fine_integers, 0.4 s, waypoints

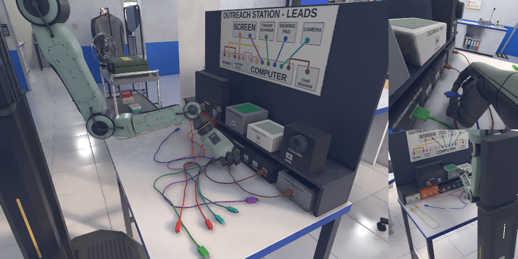R 635 -225 37, 45 4 -89, 2 -100 -3, 0, tips 21 42 128, 26 68 131, 8 54 75, -14 52 66. Camera 172 -937 566, 35 84 -42, 92 -39 -1
63534,-22512,3663,-30214,-240,-7265,39,2101,4171,12807,2581,6849,13099,800,5390,7473,-1403,5221,6617

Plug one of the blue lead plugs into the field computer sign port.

60668,-23684,3207,-30672,3245,-7406,98,2450,5923,11906,2788,5147,12039,797,5455,7386,-1403,5221,6717
